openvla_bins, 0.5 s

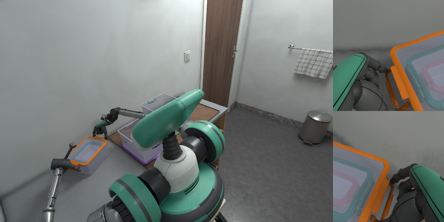R -443 184 1207, -9 99 15, -94 -13 31, 54, tips 16 -1 125, 15 93 125, 7 43 67, -10 40 59, -21 40 54. L -527 318 1006, 20 54 82, 94 13 -31, 55, tips 15 0 125, 15 -96 127, 6 -44 65, -10 -41 58, -21 -40 53. Base. Camera 866, -6 -84 -54

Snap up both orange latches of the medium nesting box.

129 121 126 128 128 128 105 128 128 128 128 128 128 128 129 128 127 129 127 128 128 128 127 123 124 128 128 128 107 129 126 129 128 131 128 128 128 128 128 127 128 127 127 127 128 128 128
